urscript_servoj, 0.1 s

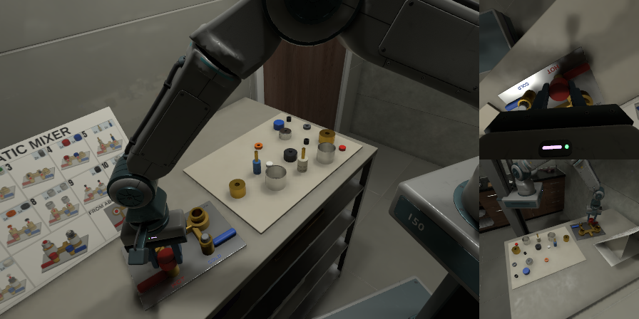R joints 29 59 11 81 -14 41 -94, 619 -227 60, 1 0 -100, 99 -16 1, 38. Torso joints 605. Base. Camera 542 142 571, -21 -76 -62, -94 32 -8
servoj([0.5074, 1.0257, 0.1908, 1.4101, -0.2358, 0.7177, -1.6372])
rq_move(167)
set_torso([0.605])
set_base([0.000, 0.000, 0.0000])

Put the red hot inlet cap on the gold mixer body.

servoj([0.5070, 1.0329, 0.1899, 1.4059, -0.2369, 0.7149, -1.6373])
rq_move(190)
set_base([0.000, 0.000, -0.0001])
